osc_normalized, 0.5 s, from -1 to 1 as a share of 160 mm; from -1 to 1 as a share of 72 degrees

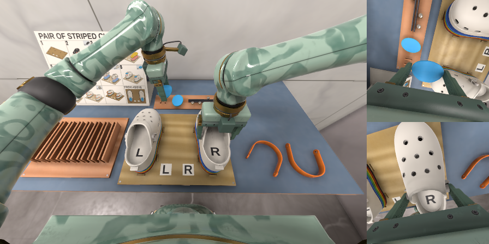R 370 -103 114, -7 0 -100, -1 -100 0, 96. L 552 72 140, 0 -10 -99, -100 1 0, 78. Base. Head 0 55. Camera 180 0 457, 57 0 -82, 0 -100 0

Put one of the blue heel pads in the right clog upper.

[-0.004, 0.001, -0.069, -0.005, -0.009, 0.008, -0.63, 0.000, 0.000, 0.000, 0.000, 0.000, 0.000, -0.42, 0.000, 0.000, 0.000, 0.000, 0.000]
